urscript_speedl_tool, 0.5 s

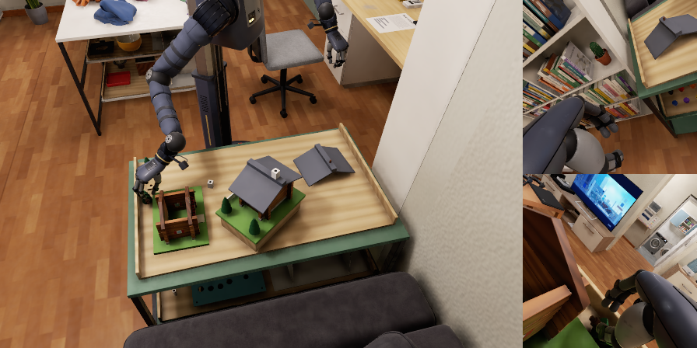R -421 1064 869, -20 97 -16, -78 -26 -57, 22, tips 15 28 124, 23 65 125, 6 66 125, -10 41 66, -22 39 60. L 327 928 1528, 0 100 0, -57 0 82, 24, tips 15 -27 124, 24 -66 125, 6 -66 125, -10 -40 66, -21 -39 60. Base. Camera 1144, 0 74 67, 100 1 0

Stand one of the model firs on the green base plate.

speedl(in_tool([0.000, -0.001, 0.017, -0.01, 0.02, -0.01]), a=5) # right
rq_move(204) # right
set_thumb([-0.002, -0.006, 0.002]) # right
set_index([0.000, 0.002, 0.001]) # right
set_middle([0.000, -0.001, 0.002]) # right
set_ring([0.000, 0.000, 0.002]) # right
set_little([-0.001, 0.001, 0.002]) # right
speedl(in_tool([0.000, 0.000, 0.000, 0.00, 0.00, 0.00]), a=5) # left
rq_move(191) # left
set_thumb([0.000, 0.000, 0.000]) # left
set_index([0.000, 0.000, 0.000]) # left
set_middle([0.000, 0.000, 0.000]) # left
set_ring([0.000, 0.000, 0.000]) # left
set_little([0.000, 0.000, 0.000]) # left
set_base([0.000, 0.000, 0.000])
